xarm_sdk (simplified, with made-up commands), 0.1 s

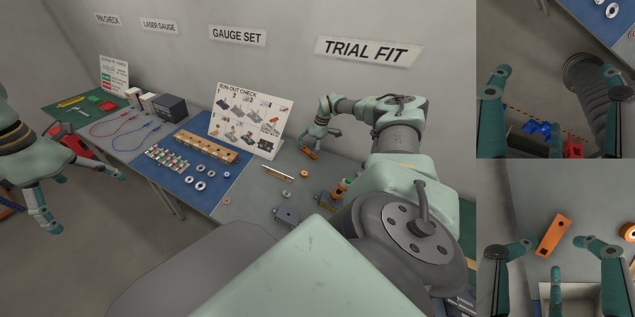R 388 -687 55, 0 0 -100, 6 100 0, 63, tips 0 -39 146, 34 20 147, -34 20 147. L 455 151 292, 0 0 -100, 0 -100 0, 142, tips 0 82 147, 71 -41 147, -71 -41 147. Base. Camera 92 -47 615, 57 -38 -73, -55 -83 0
right.set_servo_cartesian([388.3, -687.1, 54.6, -180.0, 0.1, 176.8])
right.set_gripper_position(379)
right.move_thumb(0.0, -39.4, 146.5)
right.move_index(34.4, 20.0, 146.6)
right.move_middle(-34.4, 19.9, 146.5)
left.set_servo_cartesian([455.4, 151.0, 291.6, -179.7, -0.2, 0.1])
left.set_gripper_position(850)
left.move_thumb(0.0, 82.0, 146.6)
left.move_index(71.1, -41.0, 146.5)
left.move_middle(-71.1, -41.0, 146.5)
base.move(0.0, 0.0, 0.0)

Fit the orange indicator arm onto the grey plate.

right.set_servo_cartesian([386.6, -688.9, 43.6, -180.0, 0.1, 176.8])
right.set_gripper_position(376)
right.move_thumb(0.0, -40.1, 146.8)
right.move_index(34.2, 19.8, 146.6)
right.move_middle(-34.1, 19.8, 146.5)
left.set_servo_cartesian([455.4, 151.0, 291.6, -179.8, -0.3, 0.1])
base.move(0.1, 0.0, 0.0)
